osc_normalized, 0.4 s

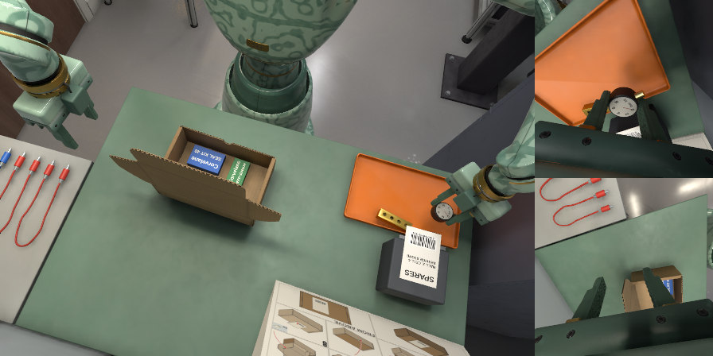R 556 -195 1014, 10 0 -100, -100 0 -10, 56. L 410 530 858, 17 -13 -98, 64 77 1, 41. Base. Camera 741 188 1591, -34 -6 -94, -33 94 6

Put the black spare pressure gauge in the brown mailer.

[0.000, 0.000, 0.000, 0.000, 0.000, 0.000, -0.02, 0.051, -0.444, 0.222, -0.003, 0.009, 0.108, 0.44, 0.000, 0.000, 0.000]
